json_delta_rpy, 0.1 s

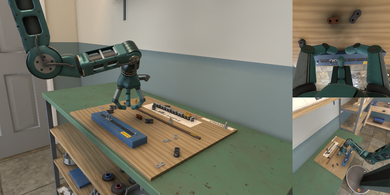R 427 -8 79, 0 0 -100, -52 -85 0, 24, tips 0 -20 136, 18 10 136, -18 10 136. Base. Camera -4 -648 368, 60 74 -30, 78 -62 3

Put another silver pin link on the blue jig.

{"arm": {"position": {"x": 22.6, "y": -11.0, "z": 3.3}}}
